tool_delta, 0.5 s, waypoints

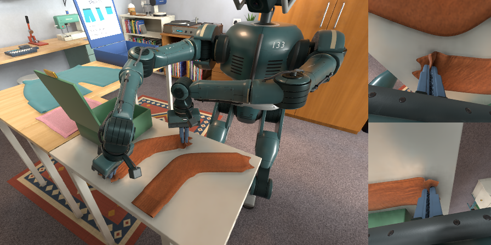R -233 465 394, -37 91 18, -46 -1 -89, 3. L -6 468 556, 1 100 1, -99 1 -11, 4. Base. Camera 482, -1 58 82, 100 1 0

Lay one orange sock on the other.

R510477400504517506497 L527438411499500506498 B500500500
